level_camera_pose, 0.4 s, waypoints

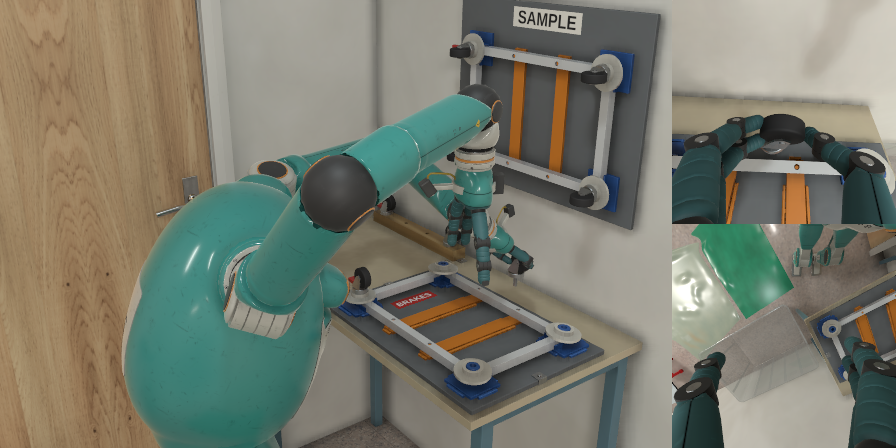R 199 500 1088, 0 100 0, -11 0 99, 126, tips 0 -75 146, 12 74 147, -12 74 147. L 400 742 1578, 62 67 40, 54 0 -84, 40, tips 0 28 144, 12 -29 146, -12 -29 146. Base. Camera 1691, -1 38 93, 100 3 0
R550625522500600500489500599126t500500500i500500500m500500500 L600685645562567540554500416040t500500500i500500500m500500500 B500500500

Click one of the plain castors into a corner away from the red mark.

L616685606563567539553499415025t500458477i500536486m500535486
